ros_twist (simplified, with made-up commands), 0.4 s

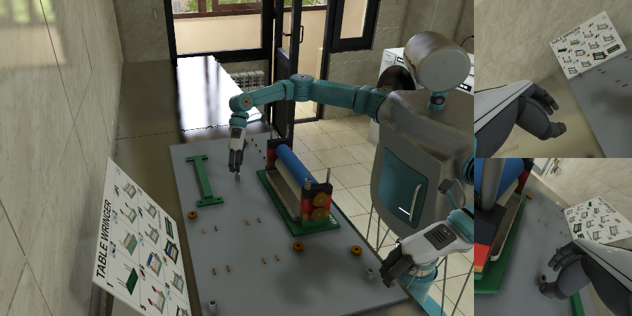R 598 -279 71, 0 0 -100, 50 87 0, 35, tips 15 22 124, 21 72 125, 4 73 126. L 451 370 183, 18 -21 -96, -97 -21 -13, 29, tips 15 -25 125, 21 -69 125, 4 -69 125. Base. Camera 851 747 713, -20 -84 -50, -97 25 -2

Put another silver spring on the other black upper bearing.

right_twist: {linear: {x: 0.004, y: 0.000, z: -0.082}, angular: {x: 0.00, y: 0.00, z: 0.00}}
right_gripper: {position: 0.035}
right_thumb: {thumb_x: 0.000, thumb_y: 0.000, thumb_z: 0.000}
right_index: {index_x: 0.000, index_y: 0.000, index_z: 0.000}
right_middle: {middle_x: 0.000, middle_y: 0.000, middle_z: 0.000}
left_twist: {linear: {x: 0.000, y: 0.000, z: 0.000}, angular: {x: 0.00, y: 0.00, z: 0.00}}
left_gripper: {position: 0.029}
left_thumb: {thumb_x: 0.000, thumb_y: 0.000, thumb_z: 0.000}
left_index: {index_x: 0.000, index_y: 0.000, index_z: 0.000}
left_middle: {middle_x: 0.000, middle_y: 0.000, middle_z: 0.000}
cmd_vel: {linear: {x: 0.000, y: 0.000}, angular: {z: 0.000}}
